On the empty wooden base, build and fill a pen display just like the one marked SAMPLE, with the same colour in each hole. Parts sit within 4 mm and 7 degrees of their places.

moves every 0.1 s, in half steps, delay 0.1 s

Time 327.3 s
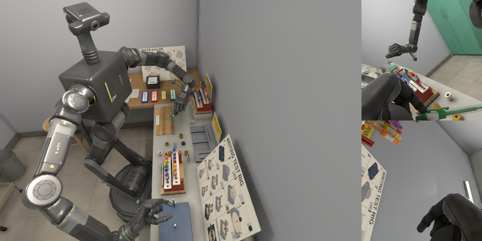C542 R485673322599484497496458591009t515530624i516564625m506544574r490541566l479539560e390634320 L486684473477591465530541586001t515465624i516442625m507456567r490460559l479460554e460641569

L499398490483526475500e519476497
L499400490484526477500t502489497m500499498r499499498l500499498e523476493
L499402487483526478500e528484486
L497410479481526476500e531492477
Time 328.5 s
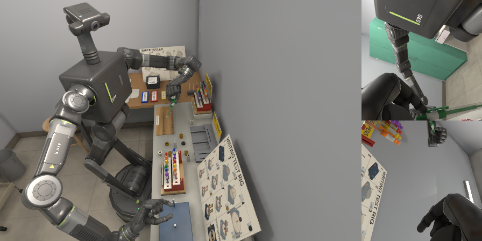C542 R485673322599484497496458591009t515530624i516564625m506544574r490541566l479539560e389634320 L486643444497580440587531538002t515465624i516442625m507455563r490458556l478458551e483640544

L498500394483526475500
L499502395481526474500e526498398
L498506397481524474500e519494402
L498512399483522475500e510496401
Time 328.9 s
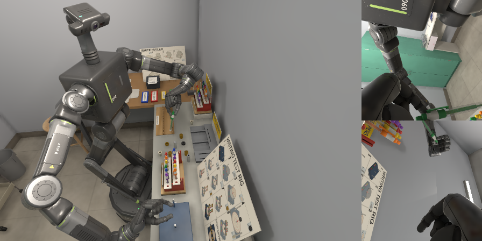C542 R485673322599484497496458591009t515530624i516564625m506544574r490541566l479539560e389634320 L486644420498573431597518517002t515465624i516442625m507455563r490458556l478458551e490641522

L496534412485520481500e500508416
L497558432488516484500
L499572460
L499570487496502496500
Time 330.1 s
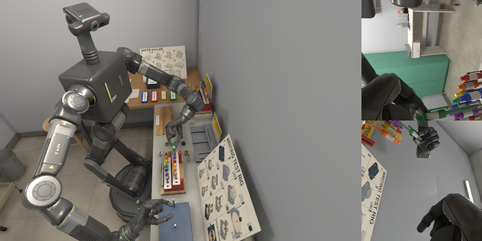C542 R485673322599484497496458591009t515530624i516564625m506544574r490541566l479539560e389634320 L486671399498564423600502500002t516465624i516442625m507455563r490458556l478458551e486652503

hold
hold
L497496503
hold
hold
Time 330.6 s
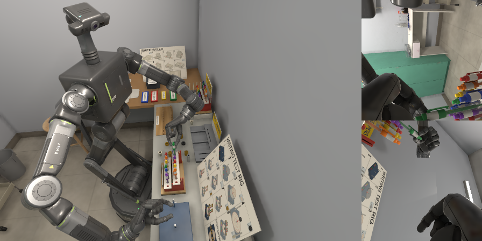C542 R485673322599484497496458591009t515530624i516564625m506544574r490541566l479539560e389634320 L486671399498564424600502500002t516465624i516442625m507455563r490458556l478458551e486652503

hold
L498498504503504500500
L498500504506508500500
L500508503504508502500
L500514503
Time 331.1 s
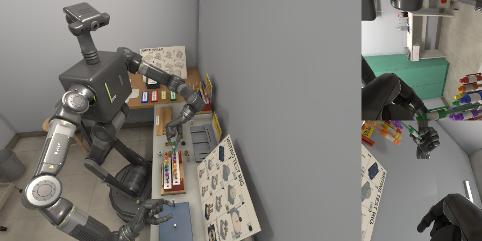C542 R485673322599484497496458591009t515530624i516564625m506544574r490541566l479539560e389634320 L486671399496566425600502496002t516465624i516442625m507455563r490458556l478458551e486652502

L498510504
hold
hold
L499498501
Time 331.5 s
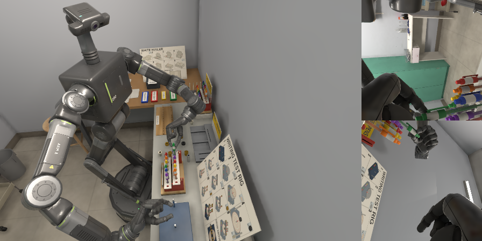C542 R485673322599484497496458591009t515530624i516564625m506544574r490541566l479539560e389634320 L486673399494566425600503495002t516465624i516442625m507455563r490458556l478458551e486652502

hold
L499504501
L499510501503500500500e501496499
L499512501503498500500
L500510500
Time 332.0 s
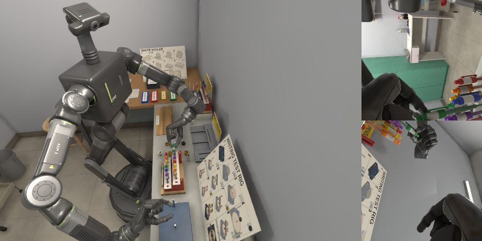C542 R485673322599484497496458591009t515530624i516564625m506544574r490541566l479539560e389634320 L486675399494567426600503495002t516465624i516442625m507455563r490458556l478458551e486652501

hold
hold
hold
L498516504
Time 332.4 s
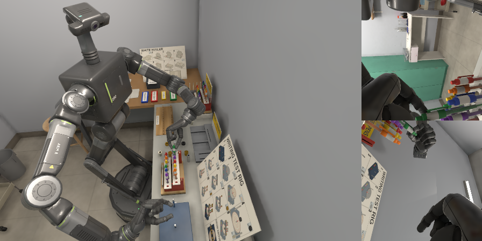C542 R485673322599484497496458591009t515530624i516564625m506544574r490541566l479539560e389634320 L486676399495567426600503496002t516465624i516442625m507455563r490458556l478458551e486652501

L498534504
L498544504
L499540501
L499534501
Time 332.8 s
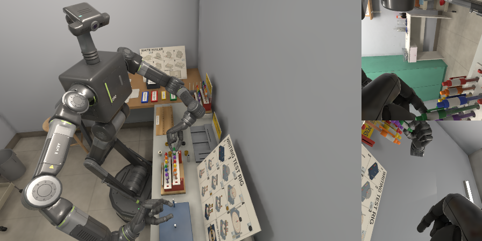C542 R485673322599484497496458591009t515530624i516564625m506544574r490541566l479539560e389634320 L486682399495567426600503496002t516465624i516442625m507455563r490458556l478458551e484655501

L497524503
L498520504
L500516503
L500508503
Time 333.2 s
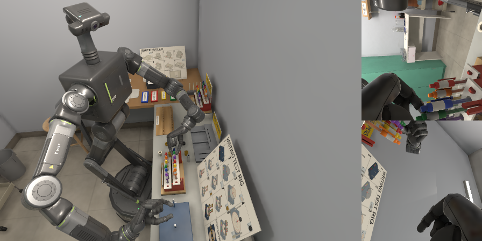C542 R485673322599484497496458591009t515530624i516564625m506544574r490541566l479539560e389634320 L486689399495567426600503496002t516465624i516442625m507455563r490458556l478458551e482657501

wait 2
Lt501495499i501506498r500499500
Lt501500500i500501500r500500499
Lt500501500i500499500r500501500
Lt500501500i500498500r500501500
Lt500502500i500498500
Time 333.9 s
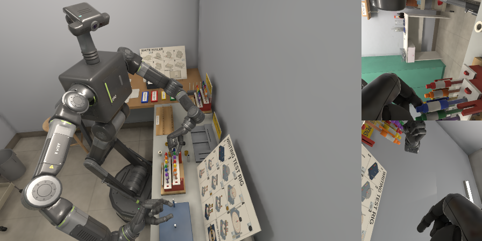C542 R485673322599484497496458591009t515530624i516564625m506544574r490541566l479539560e389634320 L486690399495567426600503496004t515467624i516441626m507455563r490459556l478458551e482658501

L499498501t500503500i499497500r500499500
Lm500500501l500500501
Li499498500m500499503r500501502l500501501
Li500498500m500501506r500501505l501502505
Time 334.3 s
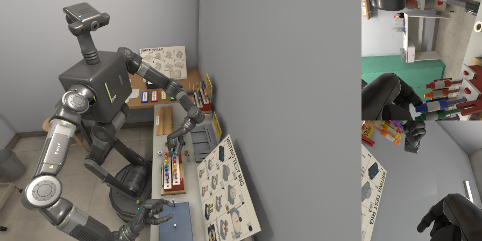C542 R485673322599484497496458591009t515530624i516564625m506544574r490541566l479539560e389634320 L486690399495568426600503496008t515470624i515438626m507455564r490458556l478458551e482658501

Lm500503506l500501503
Lm499501506r500500507l501501505
Lm499500505l501501504
Lm500500502r500500504l501501504
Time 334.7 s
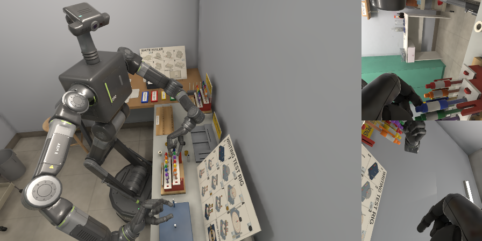C542 R485673322599484497496458591009t515530624i516564625m506544574r490541566l479539560e389634320 L486690399495567426600503496009t515470624i515436626m506457571r490460563l478460557e482658501

Lm500500502r500500502l500500502
Ll500500501
L499488501
L499470501m500500501
L500458503
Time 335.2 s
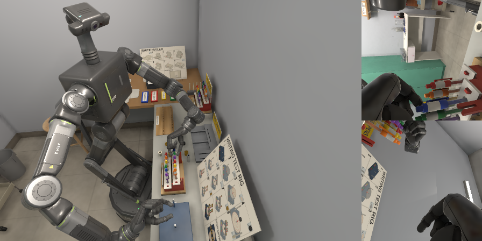C542 R485673322599484497496458591009t515530624i516564625m506544574r490541566l479539560e389634320 L486689399495567426600503496009t515470624i515436626m506457574r490460566l479461559e482658501

L500456503e514480503
L498468504
L497484503
L499494501
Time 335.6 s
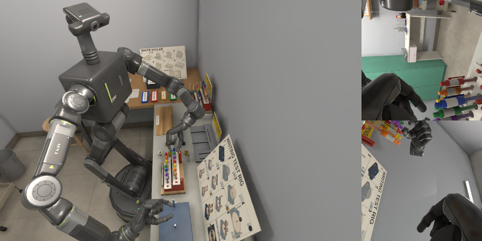C542 R485673322599484497496458591009t515530624i516564625m506544574r490541566l479539560e389634320 L486682399495568426600503496009t515470624i515436626m506457574r490460566l479461559e485654502

hold
hold
Lt500502501i500498501m500500501
Lt500510502i500488502m499499511
Lt500525502i501475502m498488533
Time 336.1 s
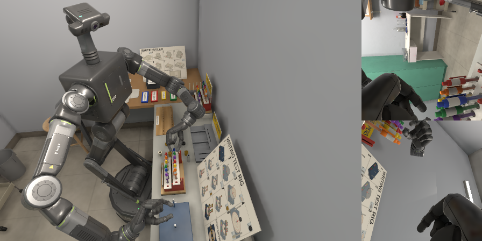C542 R485673322599484497496458591009t515530624i516564625m506544574r490541566l479539560e389634320 L486681399495567426600503496009t515470625i515435626m506457574r490460566l479461559e485654501

Lt500535499i504469499m497459546
Lt500531497i507472497m500446537
Li507483496m502454515
Lm503473502
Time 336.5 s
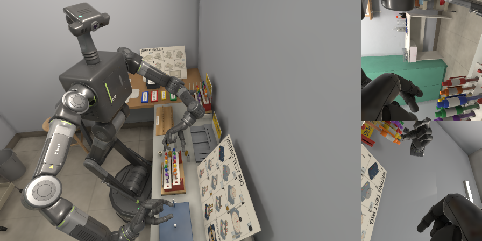C542 R485673322599484497496458591009t515530624i516564625m506544574r490541566l479539560e389634320 L486681399495567426600503496079t515505625i519401626m504420624r490460566l479461559e485654501

Lm501489499
hold
hold
L498496504498494504500t500491501i500503500m500505500
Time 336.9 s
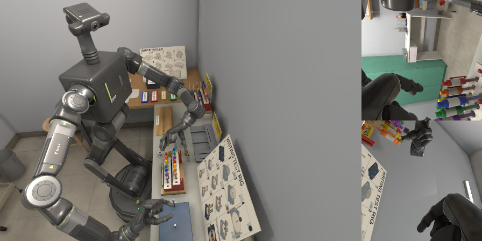C542 R485673322599484497496458591009t515530624i516564625m506544574r490541566l479539560e389634320 L486681399495567426600503496096t515512623i523398625m506394625r490460566l479461559e485654501

L500494506497488508500t500485501i500509500m500511500
L502494509495480515500t500486501i500508500m500512500
L502492509493474520500t500488500i501505498m500512500
L501492510495472521500t500487500i501507499m500512500
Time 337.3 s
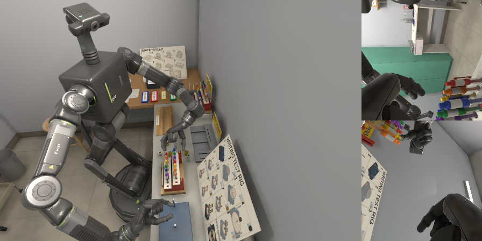C542 R485673322599484497496458591009t515530624i516564625m506544574r490541566l479539560e389634320 L487681400498566424599511507075t515497624i523408626m506406625r490460566l479461559e483656504

L501490510493470522500t500487500i500510500m500512500
L502490509493468522500t500488500i500512500m500512500
L502492509493468522500t500490500i500511500m500512500
L502490509493470522500t500491500i500512500m500512500e480520534
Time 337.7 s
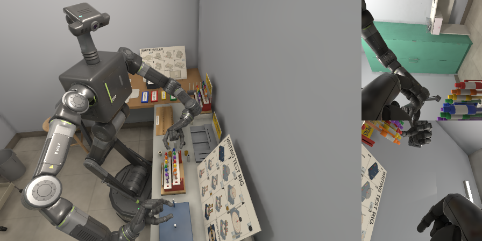C542 R485673322599484497496458591009t515530624i516564625m506544574r490541566l479539560e389634320 L487679401504562422592528527046t515482625i524420626m506421625r490460566l479461559e479662512

L504490510493470522500t500491500i500512500m500512500e479518536
L502490509493470522500t500490500i500513500m500512500e476518533
L502490509493468522500t501497499i500503499m500502499e474520531
L502490509493468522500t502484495i499509497m500508496r500500498l500500498e474520531
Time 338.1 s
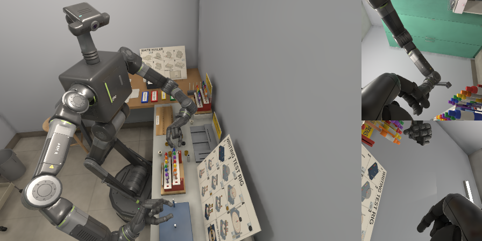C542 R485673322599484497496458591009t515530624i516564625m506544574r490541566l479539560e389634320 L488677402512560421578543545020t515470625i524435626m506436626r490460566l479461559e474666519

L501490510493468522500t500497500i500504500m500503500r500500501l501500500e476518530
L502490509492470521500t500492498i499505499m500505499r500500499l500500499e477512529
L502490509492470521500t502482493i498510497m500509497r500500497l500499498
L502490509493468522500t500501500i500500501m500500501r500500501l500500501
